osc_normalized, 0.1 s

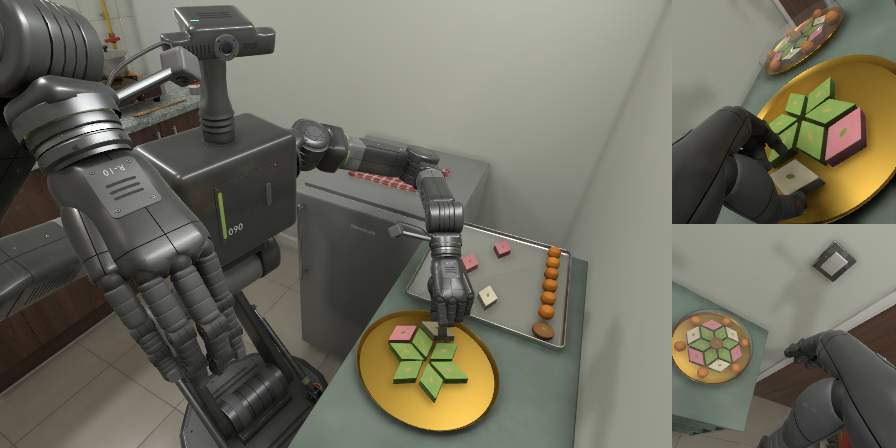R 423 -320 399, 0 0 -100, 100 0 0, 96, tips 15 -12 123, 21 106 124, 4 106 125, -13 107 122, -28 104 102. L 473 137 29, 16 -20 -97, -63 74 -26, 28, tips 15 -17 125, 15 -76 126, 7 -43 73, -10 -40 64, -22 -39 58. Base. Camera 669 -420 655, -53 63 -57, 76 66 2

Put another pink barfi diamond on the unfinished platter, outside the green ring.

[0.003, -0.002, -0.002, 0.000, 0.000, 0.000, -1.00, 0.000, 0.000, 0.000, 0.000, 0.000, 0.000, 0.000, 0.000, 0.000, 0.000, 0.000, 0.000, 0.000, 0.000, 0.000, 0.009, -0.010, -0.003, 0.000, 0.000, 0.000, 0.43, 0.000, 0.000, 0.000, 0.000, 0.000, 0.000, 0.000, 0.000, 0.000, 0.000, 0.000, 0.000, 0.000, 0.000, 0.000, 0.000, 0.000, 0.000]
